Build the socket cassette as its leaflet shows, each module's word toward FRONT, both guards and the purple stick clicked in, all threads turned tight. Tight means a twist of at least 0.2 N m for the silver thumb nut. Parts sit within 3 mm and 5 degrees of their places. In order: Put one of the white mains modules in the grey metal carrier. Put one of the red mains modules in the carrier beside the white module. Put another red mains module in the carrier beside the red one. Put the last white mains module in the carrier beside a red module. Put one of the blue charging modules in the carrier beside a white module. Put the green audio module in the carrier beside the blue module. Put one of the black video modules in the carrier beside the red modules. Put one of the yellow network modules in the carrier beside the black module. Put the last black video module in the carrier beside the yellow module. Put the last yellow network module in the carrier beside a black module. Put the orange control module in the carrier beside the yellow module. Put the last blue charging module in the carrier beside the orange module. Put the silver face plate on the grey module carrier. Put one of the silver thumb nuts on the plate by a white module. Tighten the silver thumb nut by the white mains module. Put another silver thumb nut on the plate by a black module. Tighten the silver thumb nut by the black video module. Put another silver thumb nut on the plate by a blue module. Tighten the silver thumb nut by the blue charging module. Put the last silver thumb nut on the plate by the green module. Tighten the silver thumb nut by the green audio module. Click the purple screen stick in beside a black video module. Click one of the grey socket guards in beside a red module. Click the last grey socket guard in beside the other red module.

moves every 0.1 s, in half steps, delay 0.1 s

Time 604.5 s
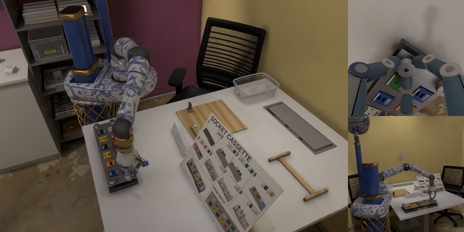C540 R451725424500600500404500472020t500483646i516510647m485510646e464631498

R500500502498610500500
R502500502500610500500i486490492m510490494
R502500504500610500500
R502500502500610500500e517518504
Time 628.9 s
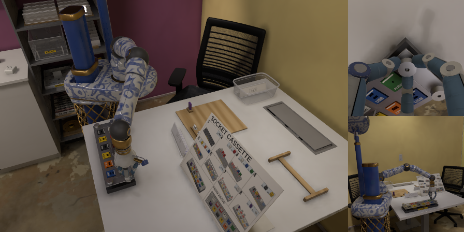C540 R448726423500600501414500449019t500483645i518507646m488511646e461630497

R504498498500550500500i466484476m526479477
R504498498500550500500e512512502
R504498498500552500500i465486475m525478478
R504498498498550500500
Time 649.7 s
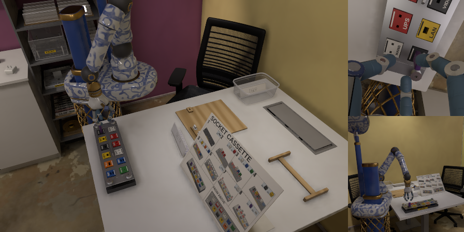C540 R416709494505600496401505484033t500475646i521512647m479512646e447581530

R624496507502492502500
R628504508500492502500
R630506508500492502500
R630508510500492500500
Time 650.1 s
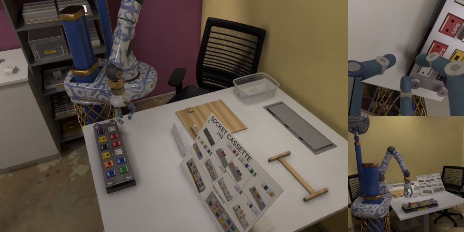C540 R442709495503600497402502479033t500475646i522512647m479512646e460580541

R630510512502492500500
R629510514502492500500
R629508514500492500500
R629508514500492500500
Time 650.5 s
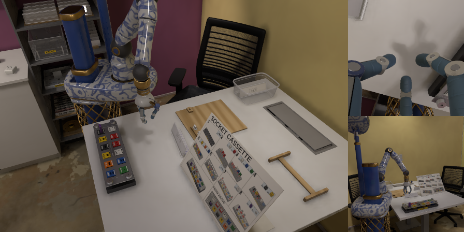C540 R470711498502600498404501473033t500475646i522512647m479512646e473584549

R631508514500492500500
R631508514500492500500
R629510516500492500500
R627512516502492500500e554546532
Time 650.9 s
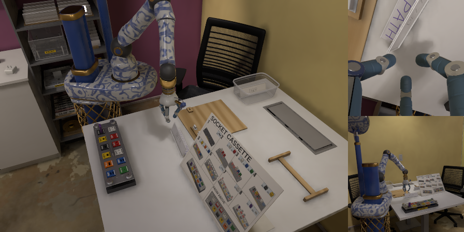C540 R497713501500600499405500467033t500475646i522512647m479512646e486591558

R619518513502492500500e554550526
R602526511500494500500
R580534508500496498500
R555538505500496498500
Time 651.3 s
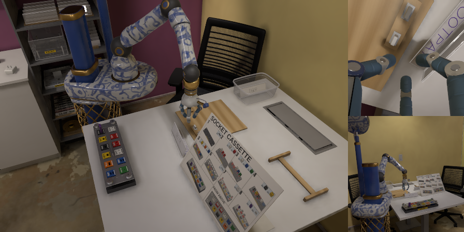C540 R520718504499600499407499463033t500475646i522512647m479512646e496602562

R529532503
R510524499
R502512498
R498504498
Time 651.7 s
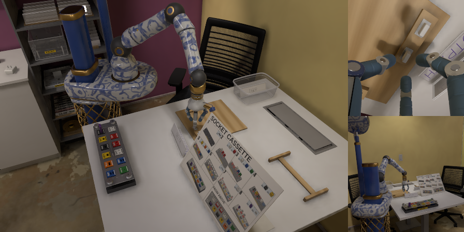C540 R524724504499600499408499462033t500475646i522512647m479512646e499607561

hold
hold
R500504498t500501500i498499500m501499500
R498510498502498500500t500502499i497498499m503499499
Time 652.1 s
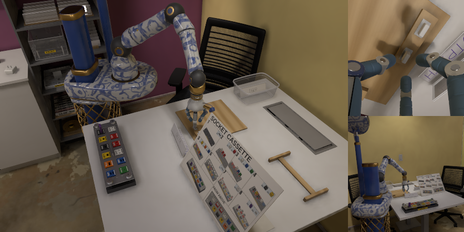C540 R523724504500600499407499462033t500475646i521512647m479512646e499607561

R496518499t500507497i491495496m509495496
R496524500500498498500t500501500i498499500m501499500
R496526500500498498500t500505498i493496497m506496497
R498522498t500498502i504503502m496502502
